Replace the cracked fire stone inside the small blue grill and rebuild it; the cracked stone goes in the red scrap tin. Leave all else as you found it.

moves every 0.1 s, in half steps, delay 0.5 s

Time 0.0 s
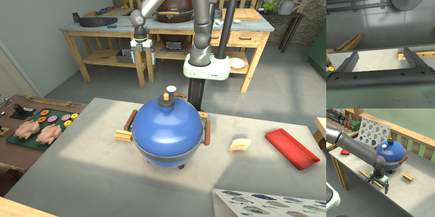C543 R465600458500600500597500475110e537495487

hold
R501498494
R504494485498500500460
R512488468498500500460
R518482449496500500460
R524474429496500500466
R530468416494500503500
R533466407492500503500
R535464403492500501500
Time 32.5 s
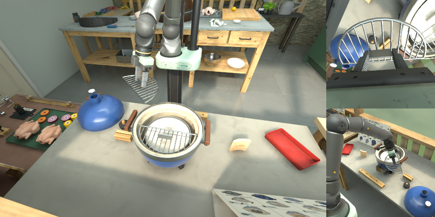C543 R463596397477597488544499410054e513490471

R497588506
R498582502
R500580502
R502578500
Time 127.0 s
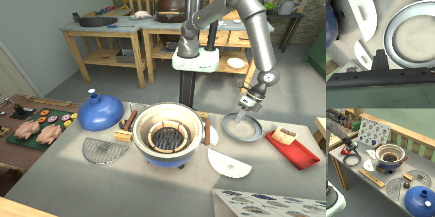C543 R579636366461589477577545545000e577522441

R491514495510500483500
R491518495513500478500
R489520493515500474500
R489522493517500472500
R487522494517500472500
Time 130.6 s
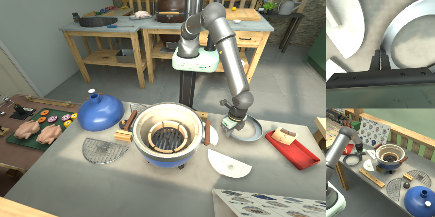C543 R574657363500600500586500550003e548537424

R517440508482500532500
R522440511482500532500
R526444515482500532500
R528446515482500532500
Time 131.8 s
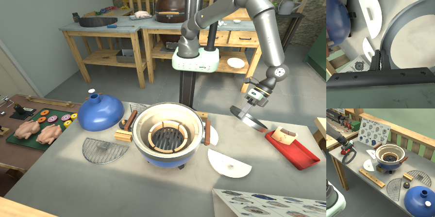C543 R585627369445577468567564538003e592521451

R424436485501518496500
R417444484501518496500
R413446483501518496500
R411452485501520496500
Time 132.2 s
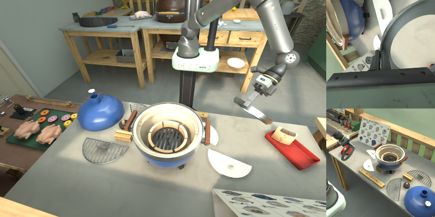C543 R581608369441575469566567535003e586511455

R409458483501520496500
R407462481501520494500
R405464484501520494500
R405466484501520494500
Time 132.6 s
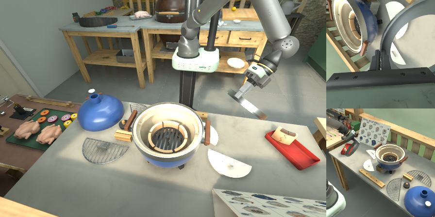C543 R565596366440576477571565527003e576506454

R405470482499520494500
R403474480499520494500
R403478482499522494500
R403482482500522496500
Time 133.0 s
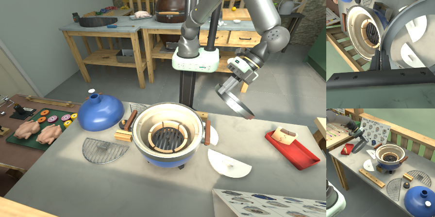C543 R545588362439578487576562517003e566504451

R403486482500520496500
R403492482499520494500
R403498480499522494500
R405510482499520494500
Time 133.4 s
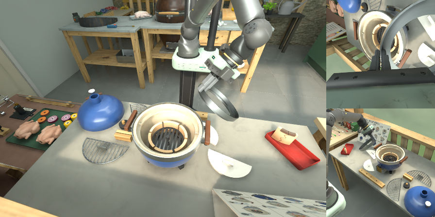C543 R521581358441581498581559503003e556506445

R413522483499518494500
R432532488500514496500
R456540489498510498500
R479532495
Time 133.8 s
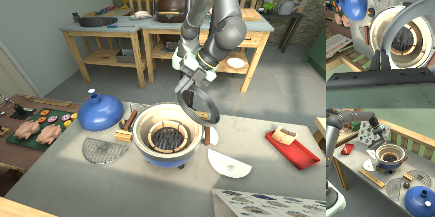C543 R502580354443582506582557491003e545513437

R492522499500502498500
hold
R502502500
hold
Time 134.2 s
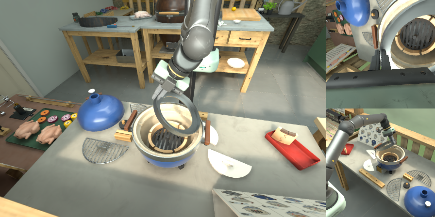C543 R484586351447584513581555481003e536524430

hold
R502496500500500496500
hold
R502504500
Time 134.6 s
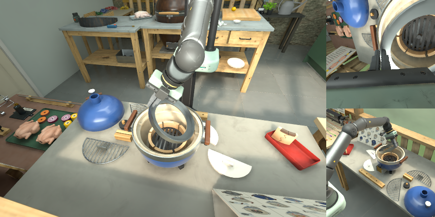C543 R482590350447583514581555479003e535526429

R502520500498498496500
R502534500
R502540500500500496500
R502540500500500496500
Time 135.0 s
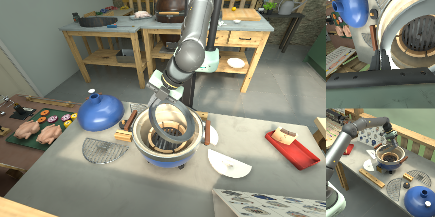C543 R482590350447584514581554479003e535526429

R500536500500500496500
R498530502497500494500
R494530503497500488500
R486534504496500482500
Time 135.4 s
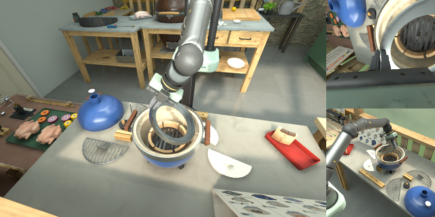C543 R483597350448585513582553479003e535527428

R477540507495500474500
R475542507492500471500
R477542507493500473500
R482544504493500477500
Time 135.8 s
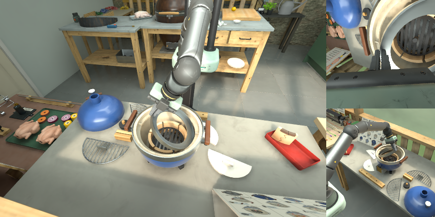C543 R482604350450586512583551479003e534529427

R486546504496500482500
R485544506497500492500
R486544504500500500500
R490538503
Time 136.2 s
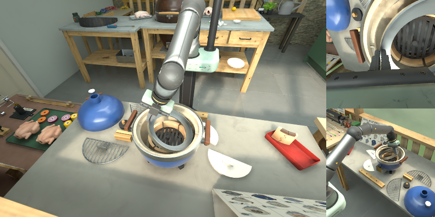C543 R477615352468594508592533477003e523530428

R492532503
R494520503
R496510502
hold
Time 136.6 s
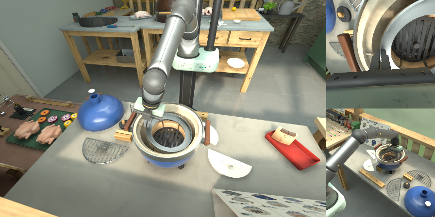C543 R474624352478598505595522476004e517533428

hold
R498502500503500506510
R498504500503500506507
hold
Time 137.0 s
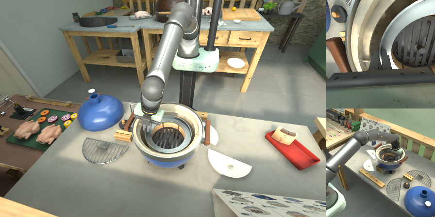C543 R474629352478597505594522476006e516536427

hold
R500498500
R502488500
R506476497
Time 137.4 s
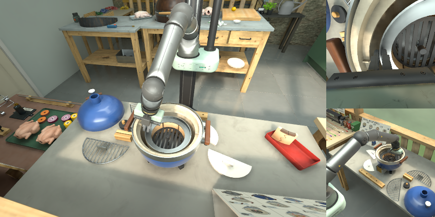C543 R473629353477597506594524476016e517536426

R510462497
R512450497
R508434499
R506424499
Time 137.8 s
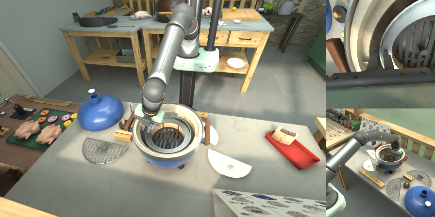C543 R473629353476597507594525476013e517536427

R515424494498502500500
R533430488496504499540
R558440483494504497540
R580450476491506495537
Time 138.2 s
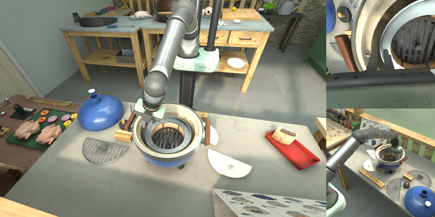C543 R475620352476597506594525476013e519530429

R593462470491508493500
R599472468491508493500
R601484467489508495500
R601492467487508496500
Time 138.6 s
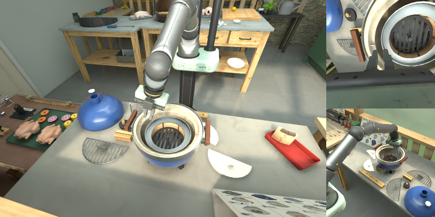C543 R480603350476597504594524474042e523523432

R601500467489508493500
R601506467489508493500
R601516467487508496500
R599524468487508496500
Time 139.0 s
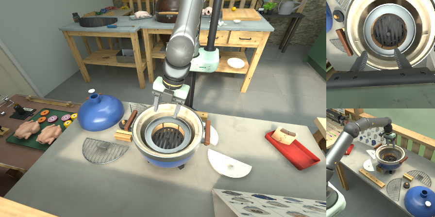C543 R501596344481598499593518467064e531521432

R595536468489508495500
R591544469489506495500
R585556471490506497500
R579564474490506497500
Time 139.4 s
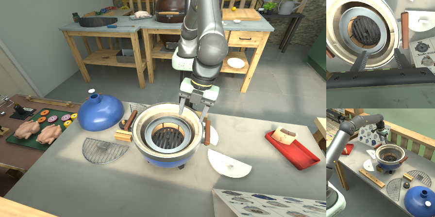C543 R526597336485598490591510459064e541522431

R568578477492504497500
R556586481494502497500
R541592487496502499500
R527594491496502499500
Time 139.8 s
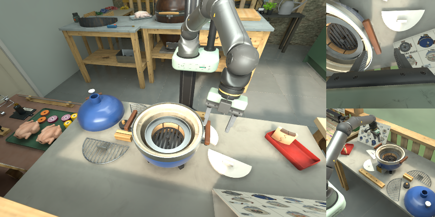C543 R544605330487598484589505454064e550530427

R517586494
R508570497498500500500
R502548500
R500530500
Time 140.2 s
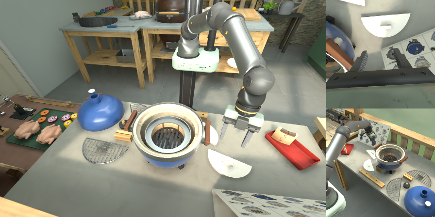C543 R558622325488597479587501451064e557542423

hold
R498504500
hold
R500500500
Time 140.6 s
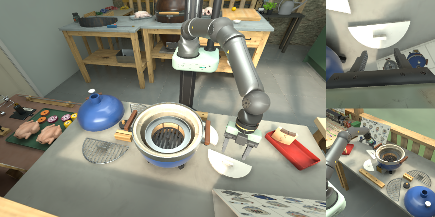C543 R562641324488597478587500451064e558551421

R500500500
R500508500
R500518500
R498532500
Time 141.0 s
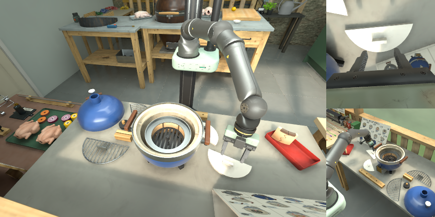C543 R561642324488597477587500451064e558552421

R498544500
R498548500
R500542500
R500528500
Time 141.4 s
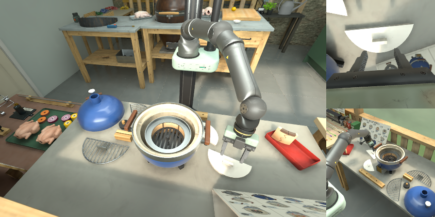C543 R561644324488597477587500451064e558553421

R500518500
R500508500
hold
hold
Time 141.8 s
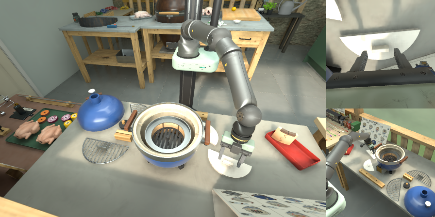C543 R561654324488597477587500451064e558560420

R500500500500500500460
R500500500500500500460
R500500500500500500460
R500500500500502500490
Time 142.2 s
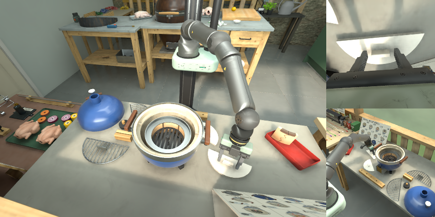C543 R561656324488597477587500451064e558562419

R500500500500500500490
R500500500500500500490
hold
hold
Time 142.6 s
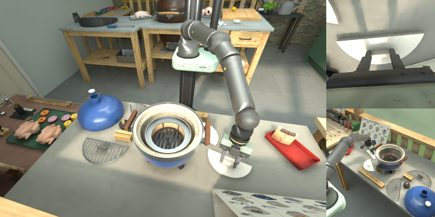C543 R561656324488597477587500450044e558562419

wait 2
R500492500
R500484500
R500468500
R500454500
R500434500
R500420500
R500412500
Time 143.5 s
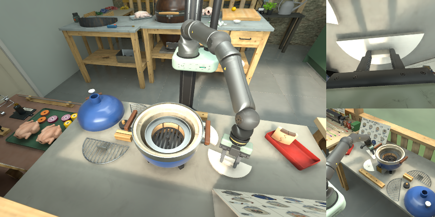C543 R561656324487597478587500450044e558561419

R500412500
R500410500
R500410500
R500410500
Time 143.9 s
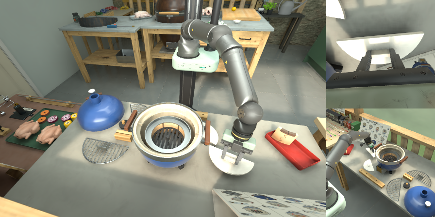C543 R561644324488597477587499450044e558551421

R498410500
R490404501
R478402505500498500500
R459414509500494500500
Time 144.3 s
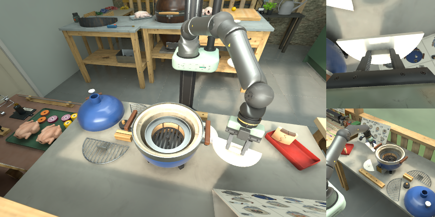C543 R561625324488597477587500450044e558541424

R441432511500492500500
R419454516500490500500
R406474520500490500500
R398494521500490500500
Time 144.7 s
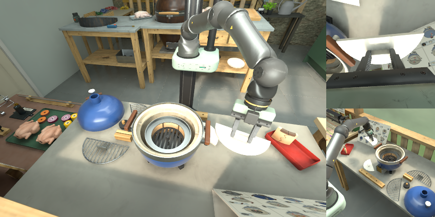C543 R559602325488597477587500451044e556532427

R400510519500488500500
R402524518500488500500
R404534520500488500500
R406542520500490500500
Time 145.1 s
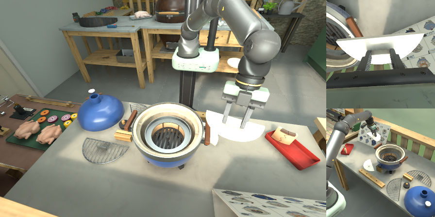C543 R545592328489597476590500457044e546521432

R410548519500490500500
R416556519500490500500
R423562516500492500500
R441560511500494500500
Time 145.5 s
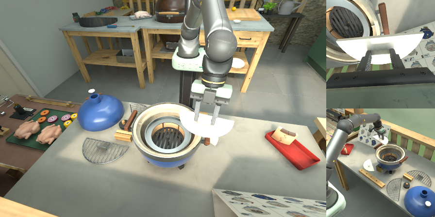C543 R520596332492597475594499466044e534517434

R459556509500494500500
R478540505
R490526503
R496510500
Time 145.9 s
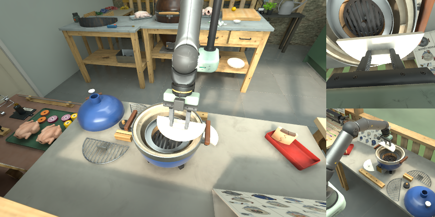C543 R503607336494597475596499472044e523520433

hold
R500498500
hold
hold
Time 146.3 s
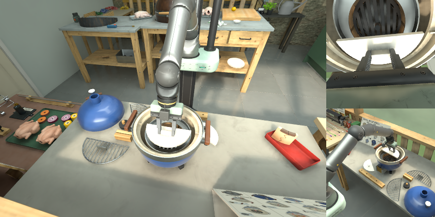C543 R495618337495597475597499476044e519524432

hold
R500508502
R498518502
R498520500
R500516500
R500508498
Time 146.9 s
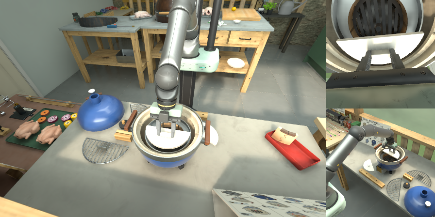C543 R495619337494597475597499475044e519525432

R500504496
R500504496
R500510500
R500512500
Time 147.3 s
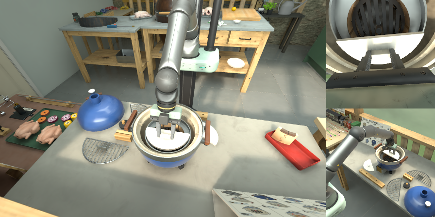C543 R495623337494597475597499475044e518527431

R500510500
R500504500
R500500500500498500500
R500500500
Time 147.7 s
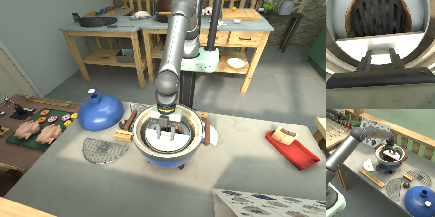C543 R495625337494597475597499475044e518528430

hold
R500502500500500500520
hold
hold
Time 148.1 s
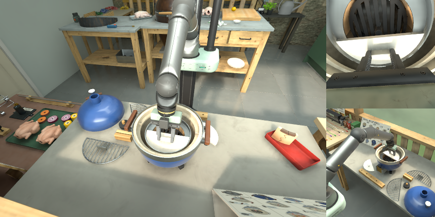C543 R495627337494597475597500476044e518529429

hold
hold
R500492500
R500480502
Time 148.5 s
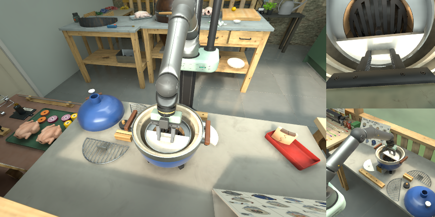C543 R495627336494597475597500476064e518529429

R500460502
R502444502500502500500
R513432508500504500500
R527428519500508500500
R546434531500514500500
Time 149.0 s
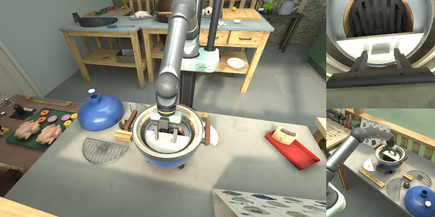C543 R495625337494597475597500476064e518528430

R562446543502520500500
R573464551502522500500
R579478555500524500500
R582494556500526500500
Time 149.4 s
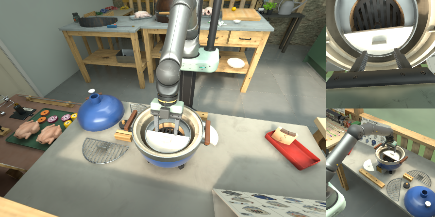C543 R498611339493596475596499473064e521519435

R582506558502526500500
R578520557502524500500
R575532555500524502500
R573546551500522502500
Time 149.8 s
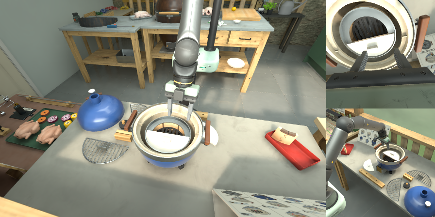C543 R513602349490597476590499457064e534506443

R566558544502520500500
R553574538502518500500
R544584531500514500500
R531590522500508500500
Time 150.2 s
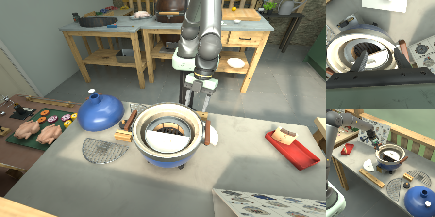C543 R530606362485596479581500441064e547500450

R518590512500506500500
R507580505
R502566502
R500544500
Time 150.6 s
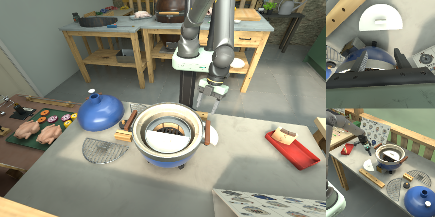C543 R543622370482597481572500430064e558504448

R500528500
R500512500
hold
hold
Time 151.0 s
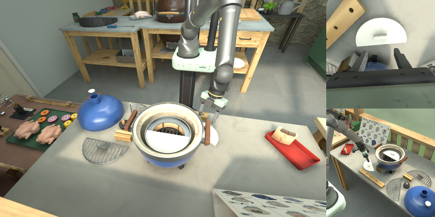C543 R545641372481597482570500428064e563513441

hold
hold
R500508500
R500518500
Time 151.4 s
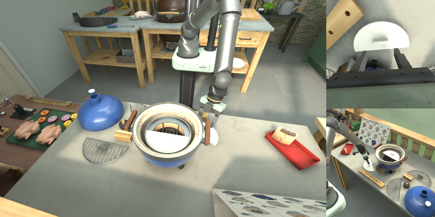C543 R545643372481597482570500429064e563516439

R500532500
R500544500500498500500
R500546500
R500540500
R500528500
R500518500
